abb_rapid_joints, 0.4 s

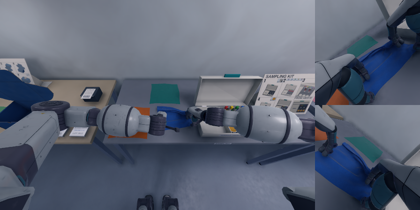R joints 73 67 -96 126 23 -52 70, 529 -233 25, 2 0 -100, 98 22 2, 40, tips 21 28 153, 30 88 154, 6 88 154. L joints 72 33 -98 125 18 -87 93, 491 -28 26, 2 0 -100, -100 9 -2, 40, tips 21 -28 153, 30 -88 154, 6 -88 154. Torso joints 548. Base. Head 0 50. Camera 133 0 672, 64 0 -77, 0 -100 0
T_ROB_R: MoveAbsJ [73.5,67.3,-96.5,126.3,23.0,-52.1,70.5], vmax, fine, tool0;
T_ROB_R: g_MoveTo 40.4;
T_ROB_R: Set_thumb [21.3,27.6,153.0];
T_ROB_R: Set_index [30.0,88.4,154.4];
T_ROB_R: Set_middle [6.0,88.5,154.4];
T_ROB_L: MoveAbsJ [72.4,33.0,-98.1,125.4,17.7,-87.0,93.2], vmax, fine, tool0;
T_ROB_L: g_MoveTo 40.4;
T_ROB_L: Set_thumb [21.4,-27.6,153.2];
T_ROB_L: Set_index [29.5,-88.2,154.2];
T_ROB_L: Set_middle [5.8,-88.5,154.2];
Set_torso [547.5];
Set_base [0.0,0.0,0.0];
Set_head [0.0,50.0];

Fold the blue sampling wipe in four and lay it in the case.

T_ROB_R: MoveAbsJ [73.0,67.0,-96.5,125.8,22.5,-51.8,70.7], vmax, fine, tool0;
T_ROB_R: g_MoveTo 40.6;
T_ROB_R: Set_thumb [21.3,27.8,153.0];
T_ROB_R: Set_index [30.0,88.3,154.4];
T_ROB_R: Set_middle [6.0,89.1,154.2];
T_ROB_L: MoveAbsJ [72.0,33.0,-98.2,125.1,17.3,-86.7,93.3], vmax, fine, tool0;
T_ROB_L: Set_thumb [21.7,-28.0,153.3];
T_ROB_L: Set_index [30.3,-88.8,154.9];
T_ROB_L: Set_middle [5.6,-89.0,154.3];
Set_base [0.1,0.1,0.0];
Set_head [-0.1,50.0];
